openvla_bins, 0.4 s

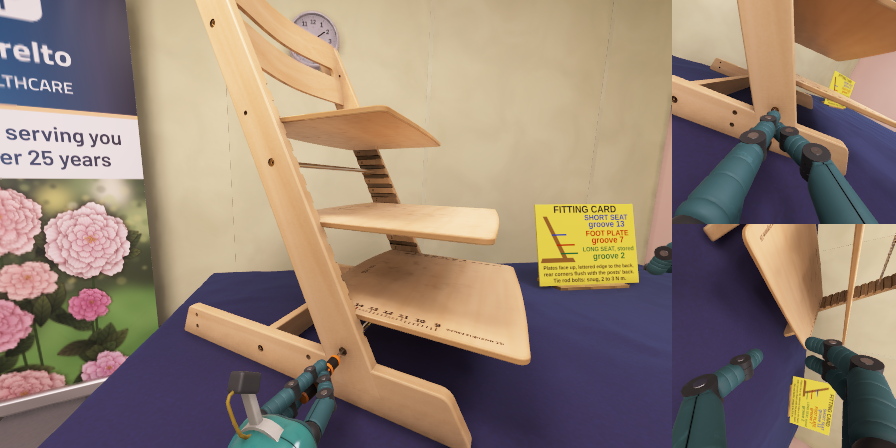R 389 77 307, -25 37 90, -16 -93 34, 46, tips 0 -32 145, 12 31 147, -12 31 146. L -14 205 360, 43 -9 90, 86 -25 -44, 0, tips 0 -7 147, 12 -12 157, -12 -34 158. Base. Head 0 9. Camera 361, 0 -99 -15

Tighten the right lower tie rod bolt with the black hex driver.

128 128 128 128 128 128 93 128 128 128 128 128 128 128 128 128 129 131 128 140 126 153 0 128 127 128 128 128 128 128 128 128 128 128 128 128 128
